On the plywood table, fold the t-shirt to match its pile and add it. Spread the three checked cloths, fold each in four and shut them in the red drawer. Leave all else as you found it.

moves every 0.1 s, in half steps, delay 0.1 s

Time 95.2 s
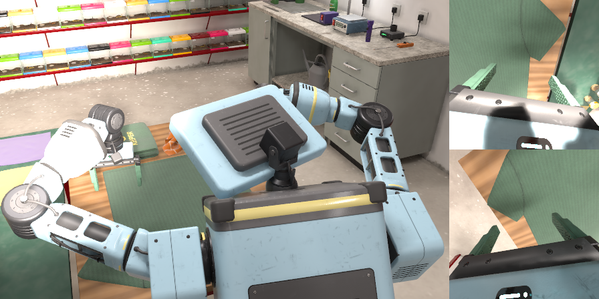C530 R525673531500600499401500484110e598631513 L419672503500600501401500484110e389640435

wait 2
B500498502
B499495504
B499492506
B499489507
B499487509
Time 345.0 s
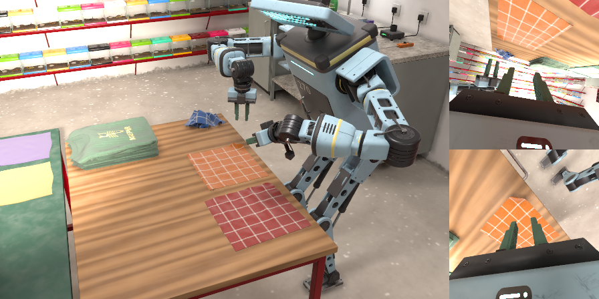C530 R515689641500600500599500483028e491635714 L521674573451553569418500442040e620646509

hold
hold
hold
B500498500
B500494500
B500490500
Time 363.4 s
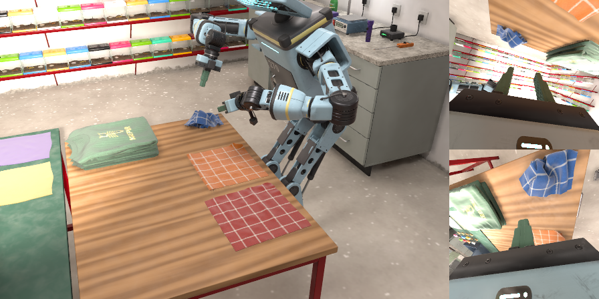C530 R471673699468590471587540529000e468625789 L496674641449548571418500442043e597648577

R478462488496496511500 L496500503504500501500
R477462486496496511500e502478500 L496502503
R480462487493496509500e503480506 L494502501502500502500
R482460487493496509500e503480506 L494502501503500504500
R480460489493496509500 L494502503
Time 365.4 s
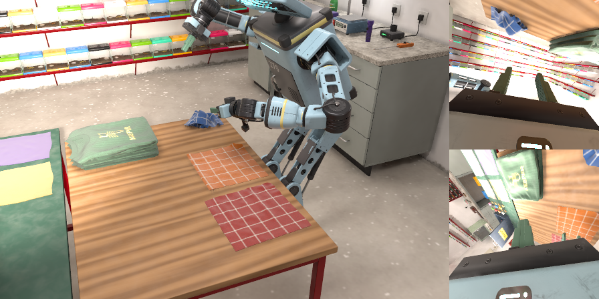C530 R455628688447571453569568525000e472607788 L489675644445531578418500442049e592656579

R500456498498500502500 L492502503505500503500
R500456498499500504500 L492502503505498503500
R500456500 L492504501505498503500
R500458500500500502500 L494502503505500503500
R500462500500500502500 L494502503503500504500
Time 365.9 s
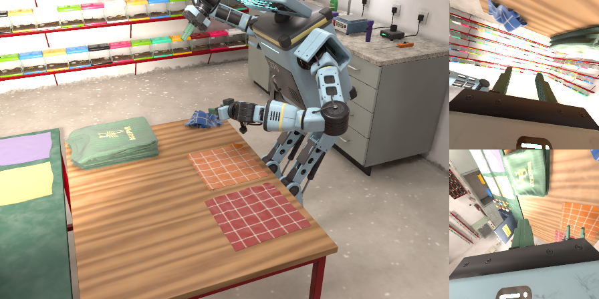C530 R454616688446569452567570525000e473602787 L487676645444526579418500442049e592659580

R500470498 L496502503503500504500
R500480500498500502500 L496502503
R500490500
hold
hold
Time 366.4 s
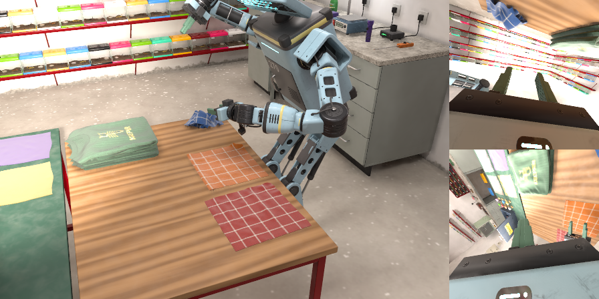C530 R454611688445568452566571524000e474600786 L486676645444524579418500442049e591660580

hold
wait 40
R505516503501502496500e500500502
R510536509505504491510e499504504
R516560513506508487508e495514505
R523576516507510483507e490524504
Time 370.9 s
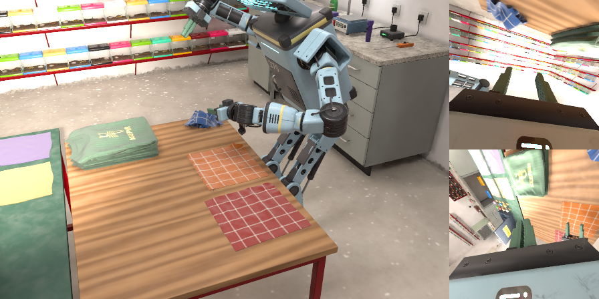C530 R456619689447572456571566524006e474601787 L486676645444524579418500442049e591660580

R527588518509512478500e490526502
R529592517508512476504e490528500
R532592519508512476500e490530500
R532588519510512476505
R532588519510512476500
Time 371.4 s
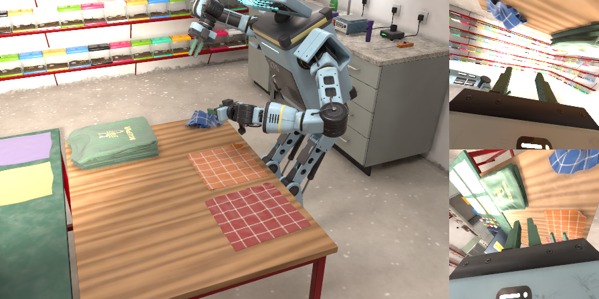C530 R465643695460585467586548519019e471609787 L486676645444524579418500442049e591660580

R532586519509514478500
R532582519509516478500
R532580519511516480504
R532580519511518480500e494528489
R533578517511518480500e494528489
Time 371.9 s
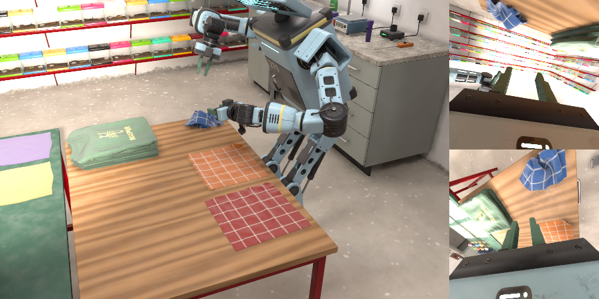C530 R474666700474594480595528509023e468619785 L486677645444524579418500442049e591660580

R533576517511518480500e494532489
R533574517511518480504
R533572517511518480500
R533572517511520480500
R531566517511518482500
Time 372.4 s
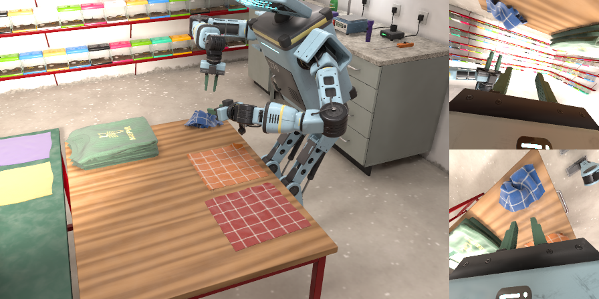C530 R483686704490599494599510493027e467629782 L486676645444524579418500442049e591660580

R529558513510516484503
R524544510508512487500
R515530508505508491500
R507514503501504496500
R502504502
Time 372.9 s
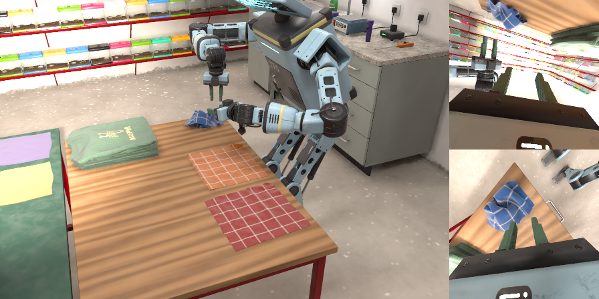C530 R488696707500600500599500484030e467636781 L486676645444524579418500442049e591660580

hold
hold
R488500498
R471500499500498500500
R455500499500496500500e501492506
R445502499500494500500
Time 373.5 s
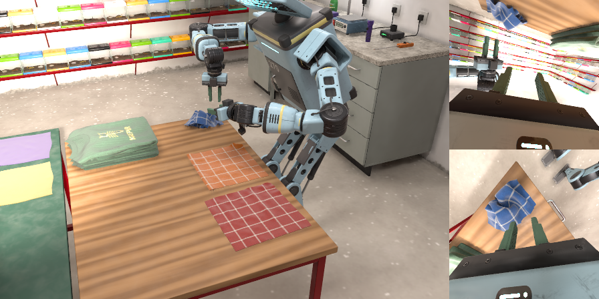C530 R484697707500600500599500485030e467635782 L486676645444524579418500442049e591660580

R439504498500492500500
R437506498500492500500
R439506498500492500500
R443510497500492500500
R447514497500494500500
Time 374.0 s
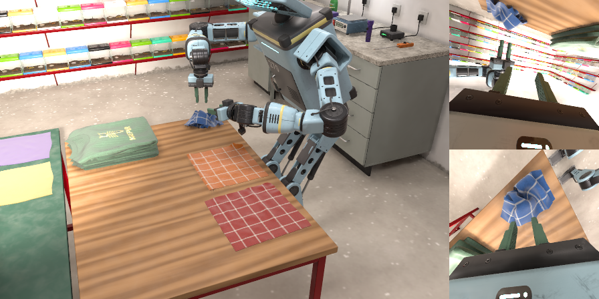C530 R468698706501600500600499492030e467636783 L486677645444524579418500442049e591660580

R451518496500494498500
R453528498500494498500
R455540497499494496500e500514488
R461548496501494496500
R467548497499494496500
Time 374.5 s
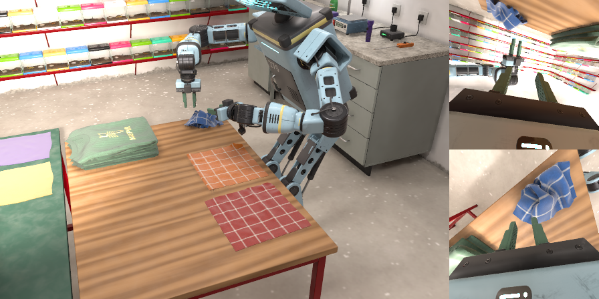C530 R455706706504600500600496497030e467640780 L486677645444524579418500442049e591660580

R475540498500496498500
R484528501500498500500
R492514499500498500500
hold
hold
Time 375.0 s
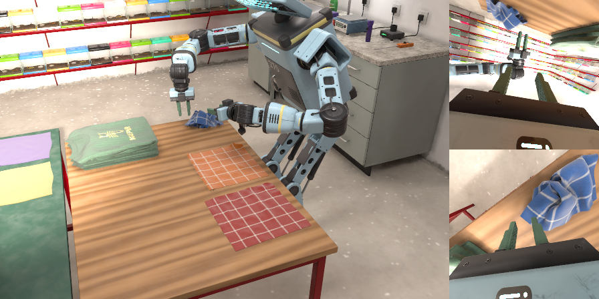C530 R450714706505600500600495501030e468644778 L486676645444524579418500442049e591660580

hold
R498504500
R498508500
R498514500
R498516500
R498518500
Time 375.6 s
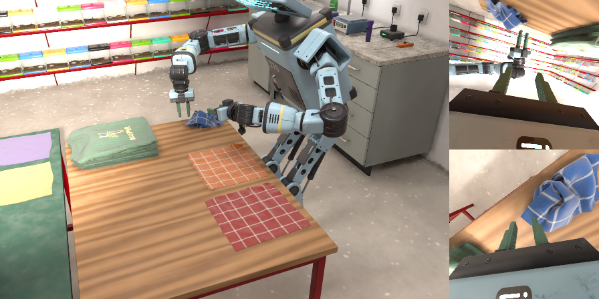C530 R450716706505600500600495501030e468646778 L486676645444524579418500442049e591660580

R498520500
R498522500500500498500
R500520500
R500518498
R500520500
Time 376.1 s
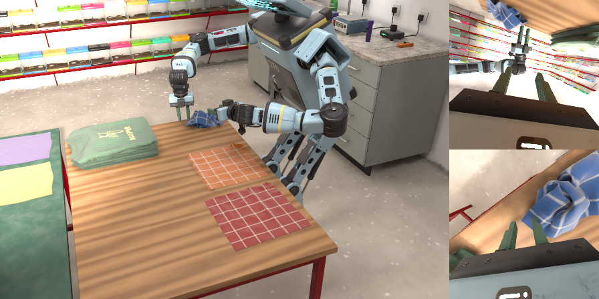C530 R449721706506600500600494501030e468649777 L486676645444524579418500442049e591660580

R500520500
R500518500
R500514500
R500512500
hold
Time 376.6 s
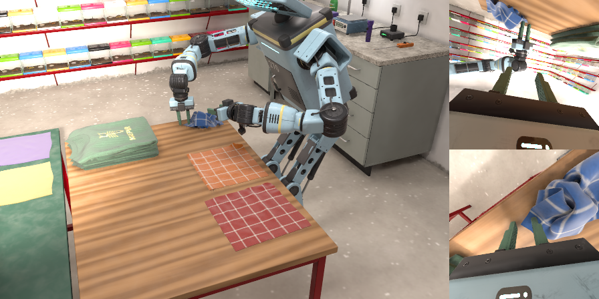C530 R449726706506600500600494501030e469651777 L486676645444524579418500442049e591660580

hold
hold
R502506500500500500497
R504506501
R504506501500500500495
R504508501500500500491
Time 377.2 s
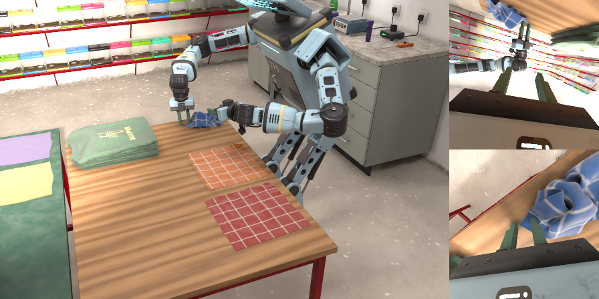C530 R450726706507600500600493501023e469651777 L486677645444524579418500442049e591660580

R504508501
R504508501502500500493e500496498
R506508501
R504508501502502500497
R506508501
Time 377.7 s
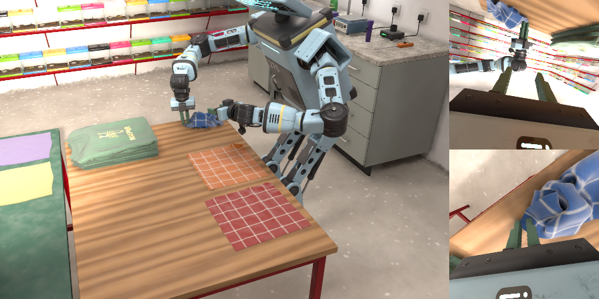C530 R451726705507600500600493501011e469650777 L486676645444524579418500442049e591660580

R504508501500500500497
R506508501
R505508503
R507508503502500498500
hold
